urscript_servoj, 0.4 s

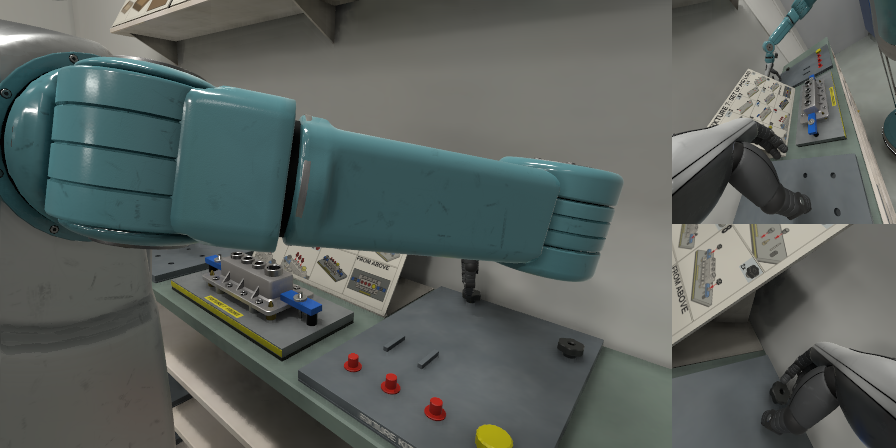R joints 85 48 -82 70 79 -49 6, 651 -329 65, 0 0 -100, 96 28 0, 28, tips 15 16 125, 15 76 125, 6 44 75. L joints 76 69 -48 94 109 -84 -42, 476 347 206, 0 0 -100, -40 92 0, 65, tips 15 -7 125, 21 -87 125, 4 -87 125. Torso joints 292. Base. Camera -76 -456 355, 84 49 -25, 51 -86 4
servoj([1.4895, 0.8435, -1.4371, 1.2197, 1.3747, -0.8518, 0.1111]) # right
rq_move(179) # right
set_thumb([0.015, 0.016, 0.125]) # right
set_index([0.015, 0.076, 0.125]) # right
set_middle([0.006, 0.044, 0.075]) # right
servoj([1.3275, 1.2071, -0.8383, 1.6408, 1.9019, -1.4730, -0.7280]) # left
rq_move(82) # left
set_thumb([0.015, -0.007, 0.125]) # left
set_index([0.021, -0.087, 0.125]) # left
set_middle([0.004, -0.087, 0.125]) # left
set_torso([0.292])
set_base([0.000, 0.000, 0.0000])

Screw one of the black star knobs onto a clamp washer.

servoj([1.4708, 0.6126, -1.2664, 0.6600, 1.7771, -1.0382, -0.8215]) # right
rq_move(180) # right
set_thumb([0.015, 0.017, 0.124]) # right
set_index([0.015, 0.077, 0.125]) # right
set_middle([0.006, 0.043, 0.075]) # right
rq_move(83) # left
set_index([0.021, -0.088, 0.125]) # left
set_base([0.000, 0.000, 0.0001])
